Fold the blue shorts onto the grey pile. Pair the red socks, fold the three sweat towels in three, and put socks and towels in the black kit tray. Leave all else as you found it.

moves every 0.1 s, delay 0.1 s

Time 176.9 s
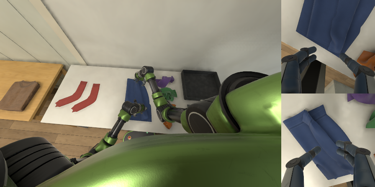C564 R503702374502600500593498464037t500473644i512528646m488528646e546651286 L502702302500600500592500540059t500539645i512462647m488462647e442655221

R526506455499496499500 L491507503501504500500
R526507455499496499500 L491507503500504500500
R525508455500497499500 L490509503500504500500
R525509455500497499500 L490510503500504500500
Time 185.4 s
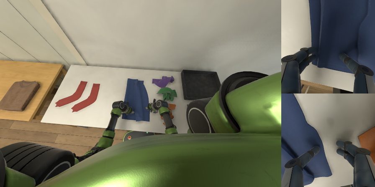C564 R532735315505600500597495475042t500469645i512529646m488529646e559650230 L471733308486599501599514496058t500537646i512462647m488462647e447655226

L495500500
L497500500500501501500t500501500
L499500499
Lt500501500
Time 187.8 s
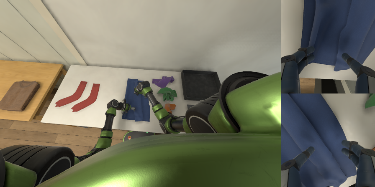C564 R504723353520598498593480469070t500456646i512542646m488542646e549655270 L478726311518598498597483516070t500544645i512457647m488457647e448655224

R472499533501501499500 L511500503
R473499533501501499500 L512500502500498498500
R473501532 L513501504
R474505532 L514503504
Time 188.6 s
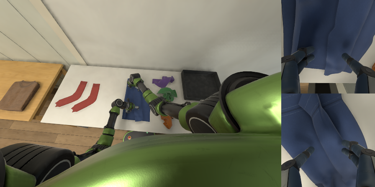C564 R488728375522598498592479467070t500456646i512542646m488542646e533645297 L487729314521598498596480519070t500544645i512457647m488457647e448655228

R531509502 L535506501
R536503497 L536502499
R532500497 L531500498
R525500497 L524499499
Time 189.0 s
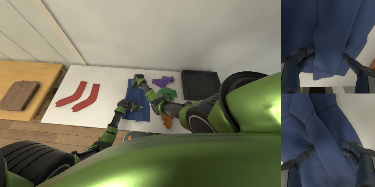C564 R497732376521598498592480467070t500455646i512542646m488542646e536645298 L499731315521598498596480519070t500544645i512457647m488457647e448655232

R516499499t500501500 L516499500
R508500499
hold
R501499499
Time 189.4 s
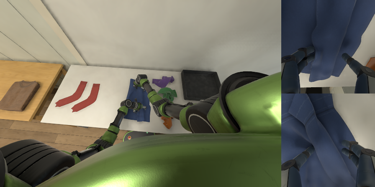C564 R503732376521598498592480467070t500455646i512542646m488542646e539647296 L504731315521598498596480519070t500544645i512457647m488457647e449655234

hold
hold
R502498499t500502500 L502498499
R504496499 L504497499
R507494499 L506496499
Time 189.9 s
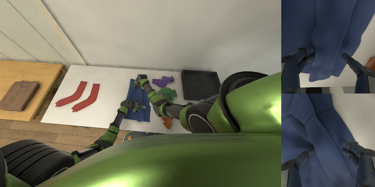C564 R503732376521598498592479467070t500455646i512542646m488542646e539647295 L504731315521598499596480519070t500544645i512457647m488457647e449655234

R509493498 L508495498
R510493498t500500499 L510495498
R511494498t500499500 L511495498
R511494499 L512495499
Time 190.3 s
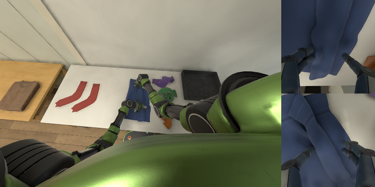C564 R506730376521598498592479467069t500457645i512542646m488542646e541648294 L507730315521598499596480519070t500544645i512457647m488457647e449655234

R511496498 L511496500
R509497498 L509497500
R507498498 L507498499
hold
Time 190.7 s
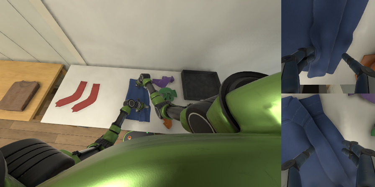C564 R509729376521598498592479467070t500456645i512542646m488542646e543649292 L510729315521598498596480519070t500544645i512457647m488457647e450655235

hold
hold
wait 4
R506499499 L506500499
R512499499 L512500499
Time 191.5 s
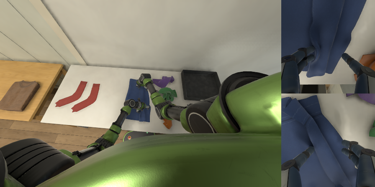C564 R510728376521598498592479467070t500456646i512542646m488542646e543649292 L511728315521598498596480519070t500544645i512457647m488457647e450655235

R521500498 L521499498
R526501497 L527499498
R530501497 L530499497
R531501498 L531500497
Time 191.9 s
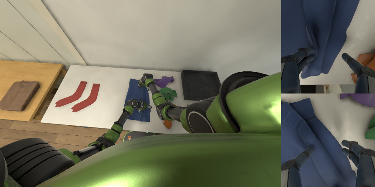C564 R516728375521598498592479467070t500456646i512542646m488542646e545650290 L518728315521598498596480519070t500544645i512457647m488457647e452655237

R531501498 L531500496500500501500
R530502498 L531500496500500503500
R530502497 L530501496500500504500
R530501498 L530501496501500504500
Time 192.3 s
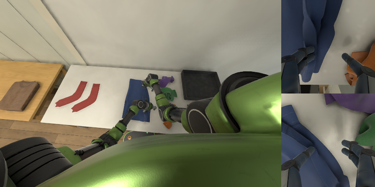C564 R527729375521598498592480467070t500456646i512542646m488542646e549651288 L528729314519598498596481519070t500544645i512457647m488457647e455655241

R531500497 L529501496501500503500
R530500498 L527501495501500503500
R528500497 L523501495500500502500
R525499498 L519501495500500502500
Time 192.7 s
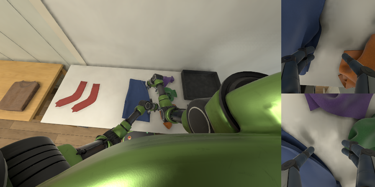C564 R538730374521598498592480467070t500456646i512542646m488542646e551652286 L539729313515599499597486518070t500544645i512457647m488457647e460653246

R519499498 L514500496
R513499499 L509500497
R507499499 L505500498
L502500499500500500500
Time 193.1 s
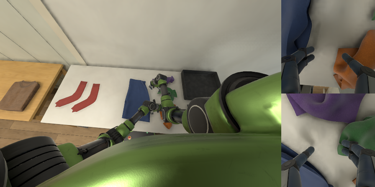C564 R545730374521598498592480467070t500456646i512542646m488542646e553652285 L544730312513599499598488518070t500544645i512457647m488457647e463653248

hold
R500499499 L499499499
hold
hold
R500488508504500499500t500498500i500503500m500503500 L497489510502500500500t500502500i500497500m500497500
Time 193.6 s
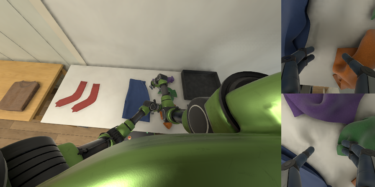C564 R546730374521598498592479467070t500456646i512542646m488542646e553652285 L545730312512599499598488518070t500544645i512457647m488457647e464652248

R501475519508498498500 L493477522505501500500
R503460530514495496500 L485465539509501501500i500498500
R504453535517492494500 L476459550513501502500
R504450536519489493500 L467458556515501504500
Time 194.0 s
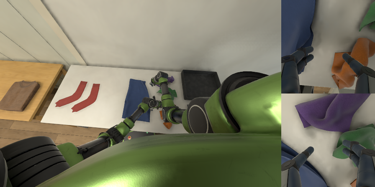C564 R547721382524597510593480468074t500454646i512545646m488545646e553652285 L542722321512599506598487517074t500546645i512455647m488455647e463652249

R504450534519488491500 L461460557517501505500
R504453530518487490500 L456463556517501506500
R503456527517486489500 L452464555518500507500
R502459524515486489500 L449465553518499508500
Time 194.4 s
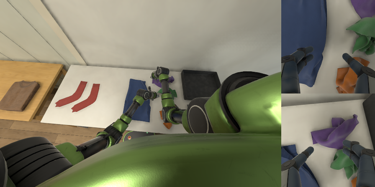C564 R549704394530589534595477478074t500454646i512545646m488545646e553652285 L528708342507597525599490513074t500546645i512455647m488455647e461652251

R502461521514486489500 L446466550518499509500
R501465518514486488500 L442468546519499510500
R501469514514485487500 L438471543519500512500
R499472511513484486500 L435473538519501514500
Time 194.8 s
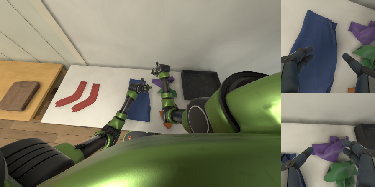C564 R550691403534577555594466489074t500454646i512545646m488545646e553652285 L508696360497589546599497513074t500546645i512455647m488455647e458652253

R498474509513483484500 L432474534519502516500
R496476507512481483500 L429475530518503518500
R495478506512480482500 L427475527518504520500
R493478505513479481500 L426474523518506523500
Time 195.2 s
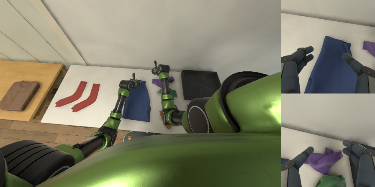C564 R549681407533560573586450502074t500454646i512545646m488545646e553653282 L484687373482575564598514511074t500546645i512455647m488455647e454653252

R490479503513478480500 L426473519517507526500
R487479501513476478500 L427472514516508529500
R483479500513474476500 L428472510516510531500
R480482498513472474500 L434474506514512534500
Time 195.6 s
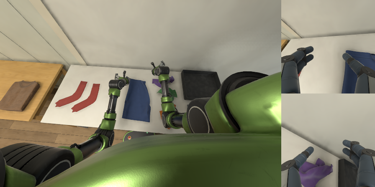C564 R546674409523540589568429515074t500454646i512545646m488545646e553654278 L458677380469552580590542507074t500546645i512455647m488455647e450654250

R477484497513471473500 L443476502512514535500
R474489495512471472500 L457479500509516536500
R471493493510471472500 L470483499507518536500
R468497491510471472500 L483489499505520535500
